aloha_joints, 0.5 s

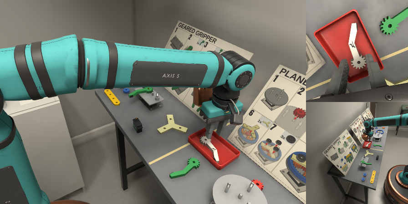R joints 21 -2 104 0 78 -89, 598 -201 83, 0 0 -100, -93 37 0, 31. Camera 123 -422 568, 54 58 -61, 75 -66 3
[0.359, -0.033, 1.807, 0.003, 1.367, -1.551, 0.28]

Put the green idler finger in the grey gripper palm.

[0.414, -0.148, 1.867, 0.001, 1.419, -0.909, 0.28]
